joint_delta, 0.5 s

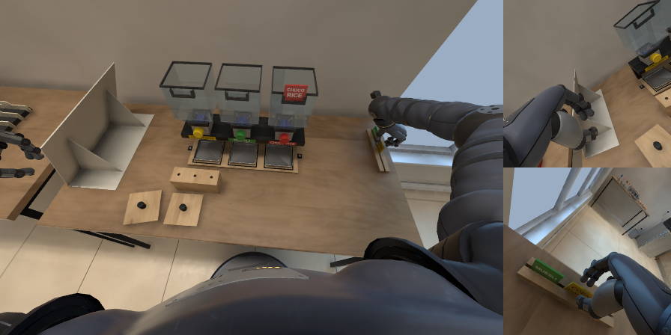R joints 77 53 -116 52 65 -72 120, 521 -633 798, -2 -7 -100, -25 -97 7, 22, tips 15 28 124, 23 66 125, 6 65 125, -10 40 66, -21 39 59. L joints 103 113 -92 133 83 -50 13, 400 411 1082, 25 -4 -97, -95 17 -26, 18, tips 15 -30 124, 23 -63 125, 6 -64 125, -10 -40 66, -21 -39 60. Torso joints 709. Base. Camera 118 -11 1406, 52 -8 -85, -16 -99 0

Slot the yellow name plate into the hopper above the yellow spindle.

R489494502489501507501501t500500500i500500500m500500500r500500500l500500500 Lt500500500i500500500m500499500r500500500l500500499 B500500500
